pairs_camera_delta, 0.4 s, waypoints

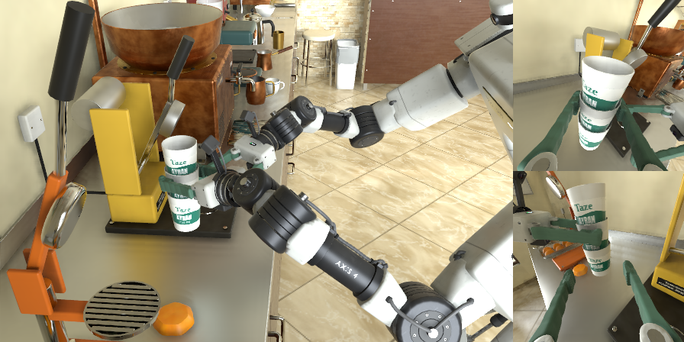R -96 36 1109, -66 58 -47, -72 -34 60, 98. L -157 12 1030, -66 -12 74, 73 -35 59, 66. Camera 1643, -1 -87 -50

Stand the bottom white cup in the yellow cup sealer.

R: position x=-58 y=+45 z=-47 rotation rx=+0.0 ry=+0.0 rz=+0.1 grip=+1 | L: position x=+0 y=+0 z=+0 grip=-3
